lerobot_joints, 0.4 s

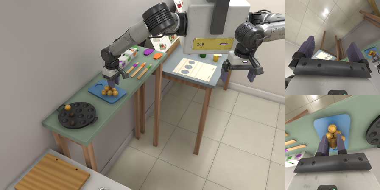R joints 119 8 118 130 -94 -48 -3, 241 -521 1021, 0 -1 -100, 80 -60 1, 24. L joints 114 14 -97 90 114 -89 75, 493 -12 1230, 0 0 -100, 0 -100 0, 94. Torso joints 550. Base. Camera 1282 -386 1793, -77 1 -63, 1 100 0
{"right_j1.pos": 118.7, "right_j2.pos": 7.8, "right_j3.pos": 118.5, "right_j4.pos": 130.4, "right_j5.pos": -93.5, "right_j6.pos": -47.8, "right_j7.pos": -2.8, "right_grip.pos": 25, "left_j1.pos": 114.4, "left_j2.pos": 13.9, "left_j3.pos": -97.4, "left_j4.pos": 90.4, "left_j5.pos": 113.6, "left_j6.pos": -88.8, "left_j7.pos": 74.8, "left_grip.pos": 100, "t1.pos": 549.6, "forward.pos": 0.0, "left.pos": 0.0, "turn_left.pos": 0.0}

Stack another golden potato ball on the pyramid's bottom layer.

{"right_j1.pos": 115.5, "right_j2.pos": 10.0, "right_j3.pos": 121.8, "right_j4.pos": 129.0, "right_j5.pos": -89.6, "right_j6.pos": -46.8, "right_j7.pos": -4.9, "right_grip.pos": 25, "left_j1.pos": 114.4, "left_j2.pos": 13.9, "left_j3.pos": -97.4, "left_j4.pos": 90.4, "left_j5.pos": 113.6, "left_j6.pos": -88.8, "left_j7.pos": 74.8, "left_grip.pos": 100, "t1.pos": 549.7, "forward.pos": 0.0, "left.pos": 0.0, "turn_left.pos": 0.0}
